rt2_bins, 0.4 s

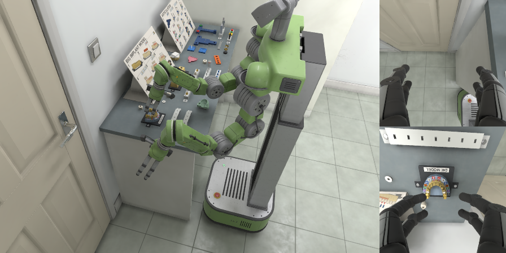R 564 109 101, 28 2 -96, -7 100 0, 60, tips 19 -38 139, 18 38 140, -18 39 140, -18 -39 140. L 443 460 126, 46 0 -89, 0 -100 0, 126, tips 18 74 147, 18 -74 147, -18 -74 147, -18 74 147. Base. Camera 116 1126 1085, 16 -68 -71, -96 -26 3

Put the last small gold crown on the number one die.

0 91 120 148 129 126 122 107 128 128 128 128 131 129 128 131 129 128 125 129 128 128 128 128 128 128 0 128 128 128 128 128 128 128 128 128 128 128 128 128 128 128
